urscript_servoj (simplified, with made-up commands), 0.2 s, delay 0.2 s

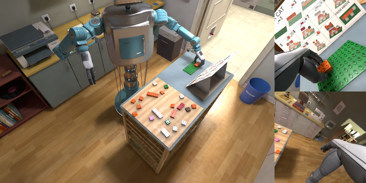R joints 79 55 -36 109 67 -105 38, 476 -318 442, 0 0 -100, 100 0 0, 96, tips 15 -12 123, 21 106 124, 4 106 125. L joints -46 35 44 96 57 -40 -4, 189 625 27, 0 0 -100, -88 -48 0, 28, tips 16 -24 125, 24 -66 125, 6 -66 125. Torso joints 431. Base. Camera 1140 -232 1099, -59 15 -80, 26 96 -1
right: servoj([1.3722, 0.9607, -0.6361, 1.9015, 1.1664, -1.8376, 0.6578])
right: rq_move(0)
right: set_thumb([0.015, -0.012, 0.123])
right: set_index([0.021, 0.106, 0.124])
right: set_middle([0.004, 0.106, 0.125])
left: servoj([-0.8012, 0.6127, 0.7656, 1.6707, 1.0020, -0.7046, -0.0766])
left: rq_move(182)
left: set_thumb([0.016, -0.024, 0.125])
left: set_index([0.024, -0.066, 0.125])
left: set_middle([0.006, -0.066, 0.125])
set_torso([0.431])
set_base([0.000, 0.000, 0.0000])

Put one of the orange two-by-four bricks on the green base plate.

right: servoj([1.3735, 0.9590, -0.6370, 1.9009, 1.1656, -1.8387, 0.6584])
left: servoj([-0.7931, 0.6152, 0.7577, 1.6593, 1.0023, -0.6997, -0.0808])
left: rq_move(222)
left: set_thumb([0.016, -0.027, 0.124])
left: set_index([0.024, -0.064, 0.124])
left: set_middle([0.006, -0.064, 0.124])
set_base([0.000, 0.000, 0.0001])
